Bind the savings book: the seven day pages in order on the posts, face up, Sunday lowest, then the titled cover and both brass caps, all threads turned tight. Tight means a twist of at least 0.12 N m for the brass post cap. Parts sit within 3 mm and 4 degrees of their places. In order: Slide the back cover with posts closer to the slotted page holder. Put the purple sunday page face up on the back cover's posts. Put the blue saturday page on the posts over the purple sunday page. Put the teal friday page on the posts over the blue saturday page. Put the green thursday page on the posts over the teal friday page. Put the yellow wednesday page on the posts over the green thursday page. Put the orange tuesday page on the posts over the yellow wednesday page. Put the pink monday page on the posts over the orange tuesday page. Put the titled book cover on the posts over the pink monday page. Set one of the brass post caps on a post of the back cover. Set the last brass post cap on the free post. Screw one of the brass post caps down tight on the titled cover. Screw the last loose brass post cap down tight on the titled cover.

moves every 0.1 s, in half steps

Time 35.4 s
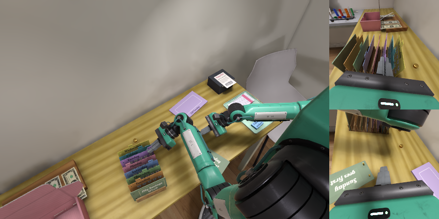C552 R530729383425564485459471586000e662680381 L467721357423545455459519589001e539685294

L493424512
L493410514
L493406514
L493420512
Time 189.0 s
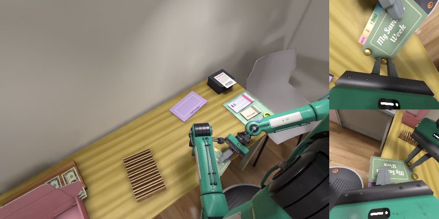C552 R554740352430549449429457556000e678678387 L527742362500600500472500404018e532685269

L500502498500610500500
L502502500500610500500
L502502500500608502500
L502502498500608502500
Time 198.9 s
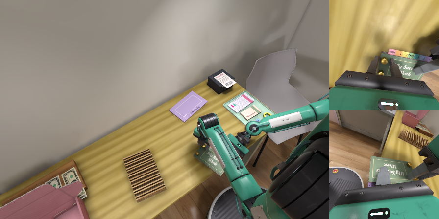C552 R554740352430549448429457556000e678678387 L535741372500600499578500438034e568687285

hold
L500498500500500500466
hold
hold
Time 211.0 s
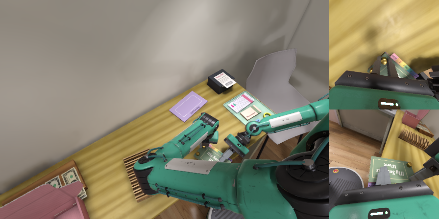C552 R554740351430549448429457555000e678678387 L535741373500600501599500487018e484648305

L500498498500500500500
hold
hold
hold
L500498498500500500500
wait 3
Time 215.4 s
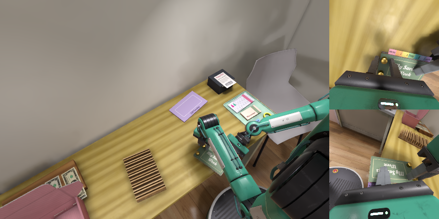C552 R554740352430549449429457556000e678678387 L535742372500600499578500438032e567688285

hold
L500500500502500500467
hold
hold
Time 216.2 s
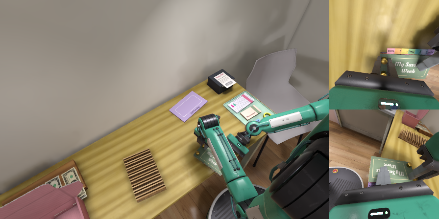C552 R554740352430549449429457556000e678678387 L535742372500600500558500419018e564688284

L500498498500606500500
L500500498500606502500
L502500498500606502500e413494490
L502500496500608502500
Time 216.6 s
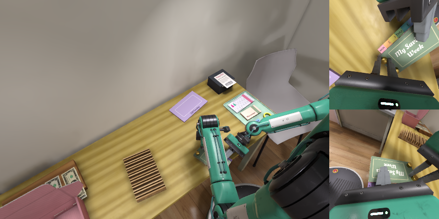C552 R554740352430549449429457556000e678678387 L535742372500600500480500402018e544688280

L502500496500606500500
L502500496498606500500
L502500496498608502500
L502502494500606502500
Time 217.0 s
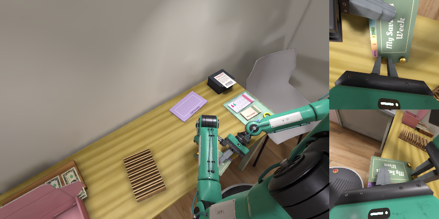C552 R554740352430549448429457556000e678678387 L535742373500600501415500447018e527684280

L502502494500608502500
L502502494498608502500
L502502494498608502500
L502502494500606502500
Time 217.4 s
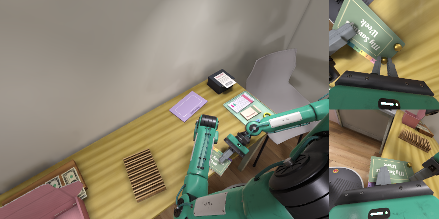C552 R554740352430549448429457555000e678678387 L535742373501600501404501527018e513678283

L502502494500606504500
L502502494500608504500
L504504494500608502500
L504504494500606502500
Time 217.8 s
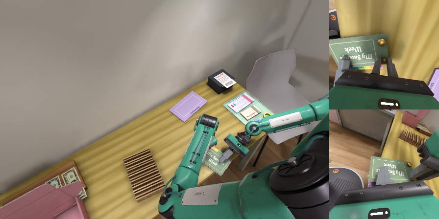C552 R554740351430549448429457555000e678678387 L535742373500600500454500589018e502670287

L504504494500608502500
L504504494500606502500
L502504494500608502500
L502504494500608500500
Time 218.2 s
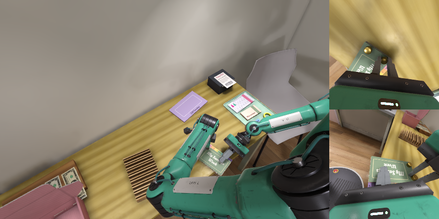C552 R554740351430549448429457555000e678678387 L535742373500600500533499594018e493662293

L504504494500606500500
L504504494500608502500
L504504494500608502500
L504506494500608500500
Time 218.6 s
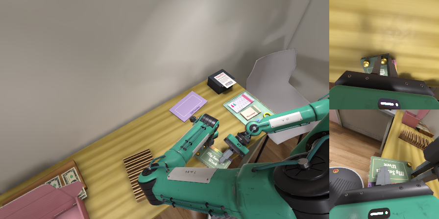C552 R554740351430549448429457555000e678678387 L535742373500600501591499541018e487655299

L504506494498606500500
L504506494500594502500
L504506494500554502500
hold
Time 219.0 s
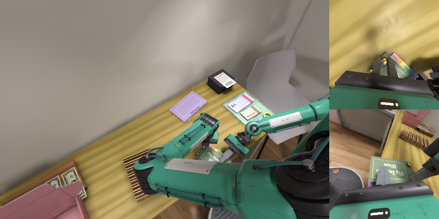C552 R554740351430549448429457556000e678678387 L535742373500600500599500488018e484648305

hold
L500498498500500500500
hold
hold
hold
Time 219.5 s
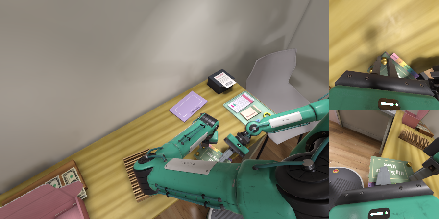C552 R554740351430549448429457555000e678678387 L534742373500600500599500487018e484648305

hold
L502498500500500500514
hold
hold
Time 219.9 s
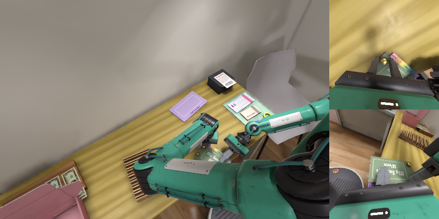C552 R554740351430549448429457555000e678678387 L535741373500600500599500487032e484648305

hold
L502502498500474500500
L504504496500432500500
L504504494498402500500
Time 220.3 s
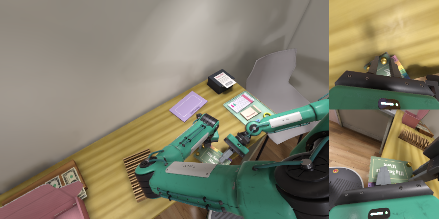C552 R554740351430549448429457556000e678678387 L535742372500600500598500521032e485651303

L504504496500392498500
L504504498500392500500
L504504496500392500500
L504504496500390498500
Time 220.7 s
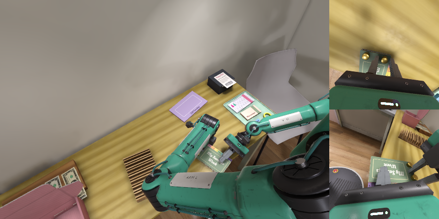C552 R554740352430549448429457556000e678678387 L535742372500600500552500586032e490659296

L502504500500392498500
L504504500500392498500
L506504498500392498500
L508504499502390498500
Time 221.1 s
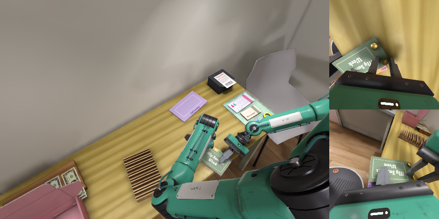C552 R554740352430550448429457555000e678678387 L534742372500600499483500599032e497666290

L506504500502392498500
L506504500502390498500
L504502500502390500500
L504502502502392500500
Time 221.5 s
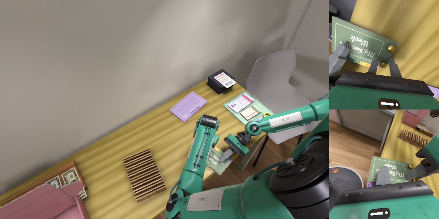C552 R554740352430550449429457556000e678678387 L535742372500600500411500546032e507674285

L504502502502392498500
L502502502502392498500e555530486
L500502502502390500500
L498502502500390500500
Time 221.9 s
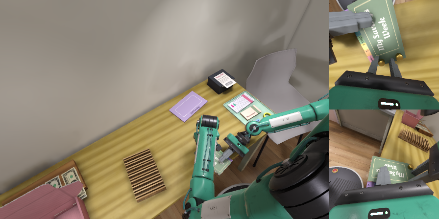C552 R554740352430550449429457556000e678678387 L536742372500600500406500466032e519681281

L498500500500392500500
L498500498500392500500
L498500498500392500500
L498500498500392500500e574516499
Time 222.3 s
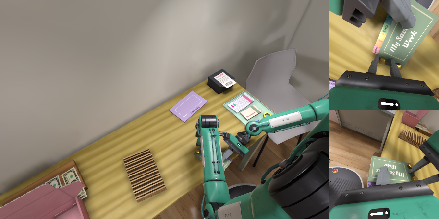C552 R554740352430549449429457556000e678678387 L535742372501600500461500408032e536686280

L500500498500394500500
L500500498500394500500
L502500500502394500500
L502498500502392500500e583500518
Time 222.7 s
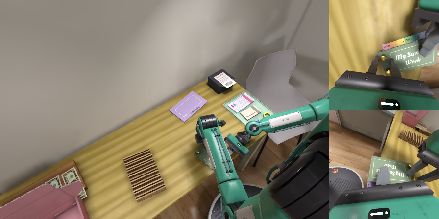C552 R554740352430549449429457556000e678678387 L535742372500600500531499405032e554688281

L502498500500392500500
L500500500500416500500
L500498500502462502500
hold
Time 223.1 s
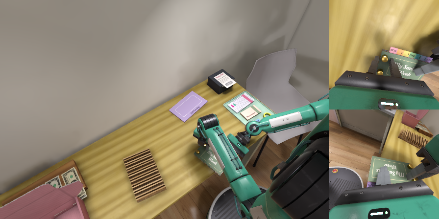C552 R554740352430549449429457556000e678678387 L535742372500600500579500438032e567687285

hold
L500500500500502500500
hold
L500498500500500500468
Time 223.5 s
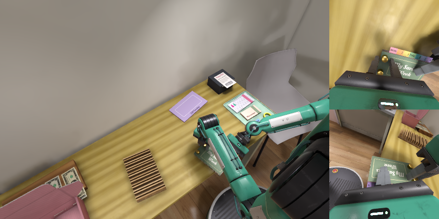C552 R554740352430549449429457556000e678678387 L535742372500600499578500438032e567687285

hold
hold
hold
hold
L498500498
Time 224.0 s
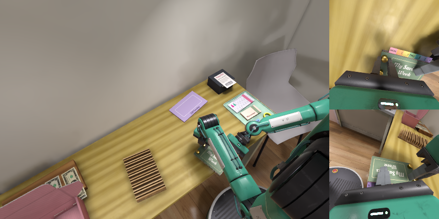C552 R554740352430549449429457556000e678678387 L535742372500600499578499438018e567687285

L498500498500524500500
L500500498500568500500e439506482
L500500498500598500500
L500500496500608500500
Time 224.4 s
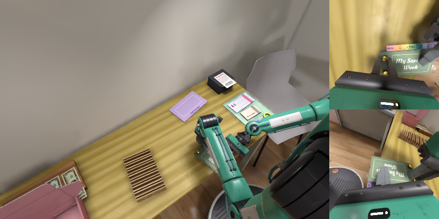C552 R554740352430549449429457556000e678678387 L535742373500600499544499410018e556688282

L502500494500608502500
L506502494500610502500e413492486
L506502494500608500500
L507502492498608498500
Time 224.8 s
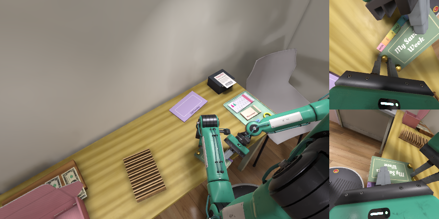C552 R554740351430549448429457555000e678678387 L535742373499600500465500406018e538687280

L507502490498608500500
L507502490498610500500
L507504490498608500500
L507504490498608500500
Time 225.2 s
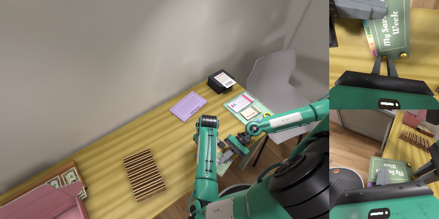C552 R554740351430549448428458555000e678678387 L535742373499600501408500461018e522682281

L505504490498610502500
L505504492498610502500
L503504492498606502500
L501504492498608504500
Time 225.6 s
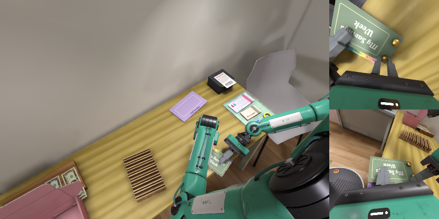C552 R554740351430549448428457555000e678678387 L536742373501600501409500541018e509675284

L498504494498610504500
L496506494500610504500
L496506496500594504500
L494506498502564504500
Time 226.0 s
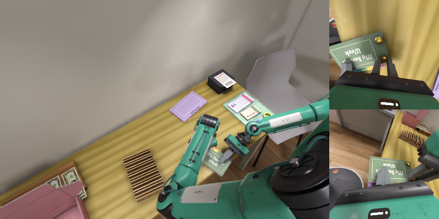C552 R554740351430549448429457556000e678678387 L536742372501600500463501593018e500668289

L494506498502544502500
L494506500502538502500
L494506500502538502500
L494506500502540502500
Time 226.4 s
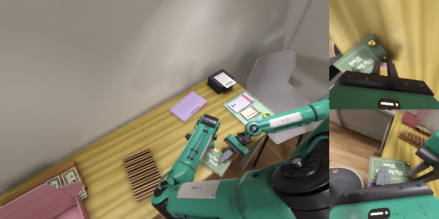C552 R554740351430549448429457556000e678678387 L536742372501600499492501600018e496666291

L496506502502540502500
L496506502502538502500
L496506502502538502500
L496506502502538502500
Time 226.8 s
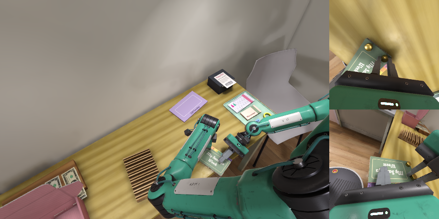C552 R554740352430549449429457556000e678678387 L536742372501600499520501598018e494663293

L496506502502538500500
L496506502502538500500
L496506504502554502500
L496506504502584502500
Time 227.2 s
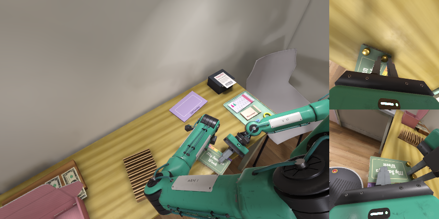C552 R554740352430549449429457556000e678678387 L536742371500600499549500587018e491660295

L498506504502602500500
L498508504502608500500
L500508502502610500500
L500508502502610500500
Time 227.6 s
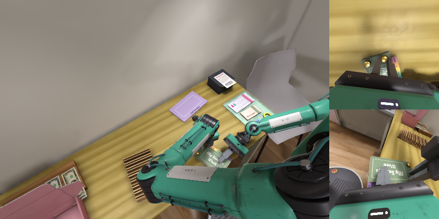C552 R553740352429549449429456556000e678678387 L535742372500600499596500527018e486652302

L502508502502588500500
L504508502500542500500
L506508500
hold
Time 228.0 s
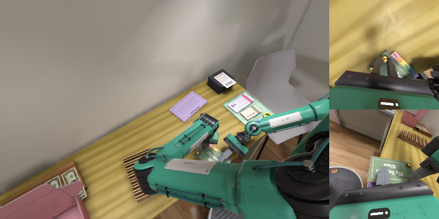C552 R553740352429549449429456556000e678678387 L535742372500600499599500488018e484648305

hold
L502498500500500500500
hold
hold
hold
L502498498
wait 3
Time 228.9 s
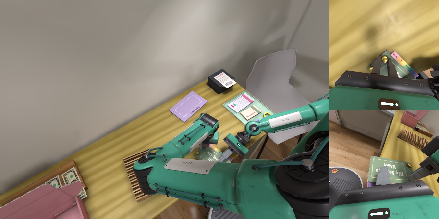C552 R554740352430549449429457556000e678678387 L535742372500600500599500488018e484648305

L500498498500500500514
hold
hold
hold
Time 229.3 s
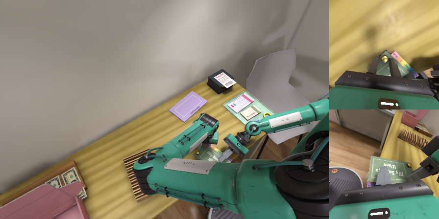C552 R554740352430549449429456556000e678678387 L535741372500600500599500488032e484648305

L502500500500492500500
L504504500500460500500
L504508498500426500500
L504508496500412500500
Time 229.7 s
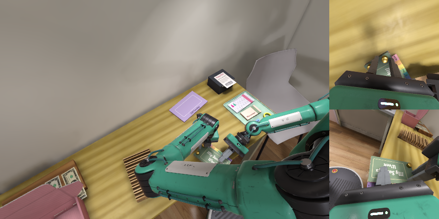C552 R554740352430549449429457556000e678678387 L535742372500600500599500517032e486651303

L504508496500408500500
L502508498500406500500
L502508500500416500500
L502508498502450500500
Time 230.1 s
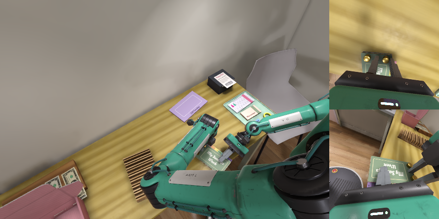C552 R554740352430549449429456556000e678678387 L535742372500600499572500569032e490658297

L500506500502482500500
hold
hold
L502506498500498500468
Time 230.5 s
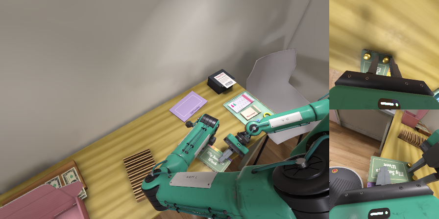C552 R554740352430549449429457556000e678678387 L535742372500600500562500579032e490658297

hold
hold
hold
L502508496500508500500
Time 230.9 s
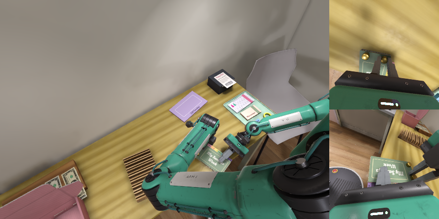C552 R554740352430549449429457556000e678678387 L535742372500600500561500579019e490658297

L502508496500542500500
L502508496500576500500
L502508496500592500500
L502508496500588500500
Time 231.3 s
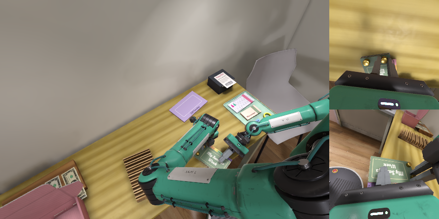C552 R554740352430549449429457556000e678678387 L535742372500600500590500543019e487654300

L502508496500566500500
L504508496500544500500
L504508496500534500500
L504508496500534500500
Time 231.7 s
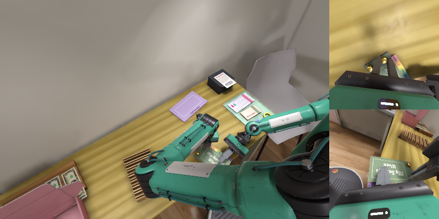C552 R554740352430549449429457556000e678678387 L535742372500600500600500508019e485650304

L504508496500534500500
L504508496500532500500
L504508496500520500500
hold
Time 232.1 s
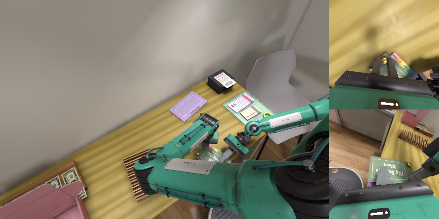C552 R554740352430549449429457556000e678678387 L535742372500600500600500490019e484649305

hold
hold
hold
hold
R504498500
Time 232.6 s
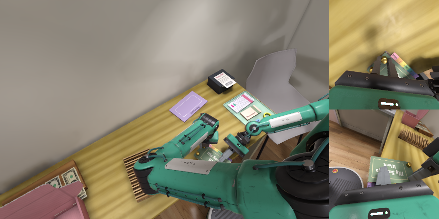C552 R554740352430549449429457556000e678678387 L535742372500600500599500489018e484648305

R504490500 L504506496
R504478500 L502504496500500500500
R506462502502500500530 L502504498500496500500
R517454509 L496502502500488500500
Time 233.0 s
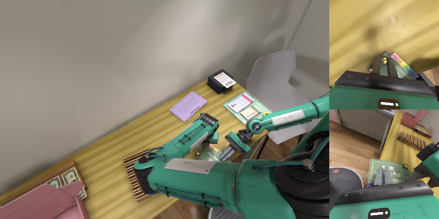C552 R555734352430550449429457555017e680677389 L535742372500600500600500491018e484649305

R529450518 L489502507500478500500
R534452525 L483500511500470500500
R536460525 L481500513500466500500
R531472518 L479500513500464500500
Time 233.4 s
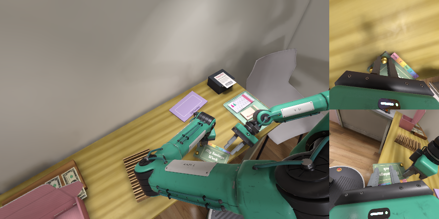C552 R562724358430551450429457555030e689671394 L531742375500600500599500514018e485650304

R519482511 L479500513500462500500
R510492505 L479500513500462500500
L479500515500462500500
R500500498 L479500515500462500500
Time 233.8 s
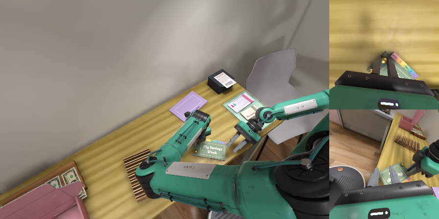C552 R564723359430550449429457555030e691669396 L526742379500600500590500543018e486651303

L479500513500464500500
L479500513500462500500
L479500515500462500500
L479500515500464500500
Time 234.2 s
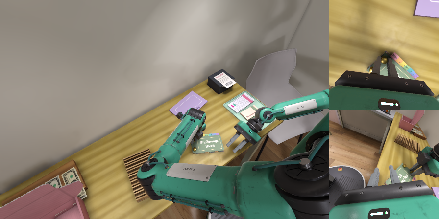C552 R564723359430550449429457555030e691669396 L522742381500600500577500564018e487653303

L479500515500464500500
R500498498 L481502513500464500500
L483502511500468500500
L487502507500476500500
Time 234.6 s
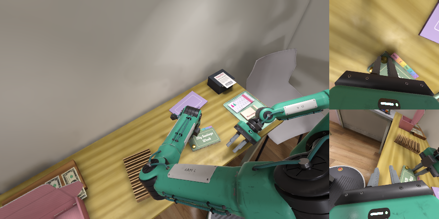C552 R564723359430550449429457555030e691669396 L517742385500600500555500584018e488654303

L490502503500484500500
L494502500500492500500
L498502498
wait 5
L500498498500500500500
hold
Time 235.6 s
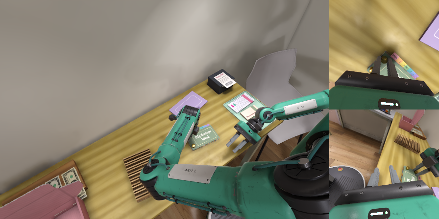C552 R564723359430550449429457555030e691669396 L517742385500600500550500587018e489654303

hold
hold
L500498498500500500521
hold
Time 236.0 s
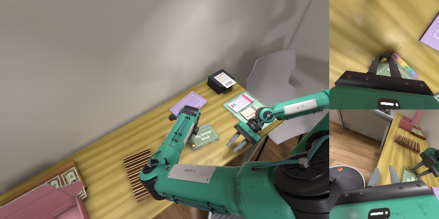C552 R564723359430550449429457555030e691669396 L516742385500600500550500587039e489654303

hold
hold
L502494498
L502484498
L500466500
